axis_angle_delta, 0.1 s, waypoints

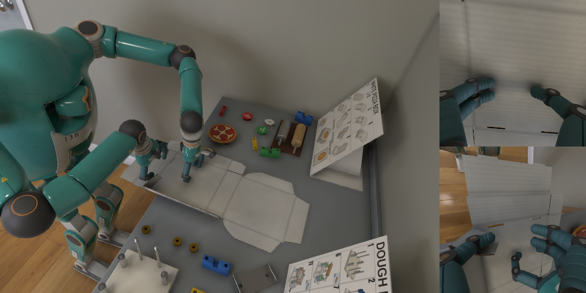R 401 31 66, 2 38 -92, 2 92 38, 54, tips 0 -36 134, 12 35 135, -12 35 135. L 504 99 7, 1 1 -100, 1 -100 -1, 54, tips 0 36 133, 12 -35 135, -12 -36 135. Base. Camera 790 -546 798, -21 70 -68, 94 34 7

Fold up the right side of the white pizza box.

right position: -1.1 -0.3 0.7; rotation: 0.24 -0.29 0.93 0.2; thumb: 0.0 0.0 0.0; index: 0.0 0.0 0.0; middle: 0.0 0.0 0.0
left position: -0.1 0.1 -1.0; rotation: -0.91 0.05 0.41 0.5; gripper: 6.0; thumb: 0.0 0.3 0.1; index: 0.0 -0.1 0.0; middle: 0.0 0.0 0.2
base: 0.1 0.0 0.0
